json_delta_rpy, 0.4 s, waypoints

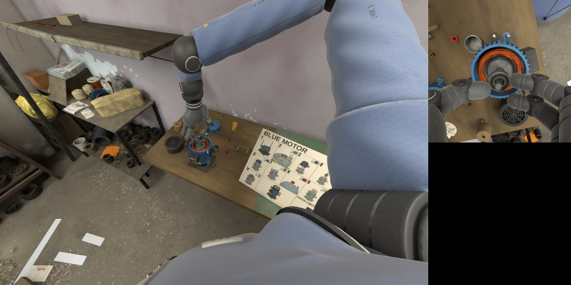R 598 -123 208, 3 -2 -100, -39 92 -3, 23, tips 0 -23 159, 15 22 160, -15 22 160. Base. Head -20 49. Camera 130 -31 712, 61 -22 -76, -34 -94 0

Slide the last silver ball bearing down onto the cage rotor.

{"arm": {"position": {"x": -0.6, "y": -2.7, "z": -4.2}, "rotation": {"roll": 1.6, "pitch": 1.2, "yaw": -0.1}, "grip": 0.11, "thumb": {"thumb_x": 0.0, "thumb_y": 2.6, "thumb_z": -0.5}, "index": {"index_x": 0.0, "index_y": -2.9, "index_z": -0.5}, "middle": {"middle_x": 0.0, "middle_y": -2.9, "middle_z": -0.5}}, "head": {"pan": 0.1, "tilt": -0.1}}
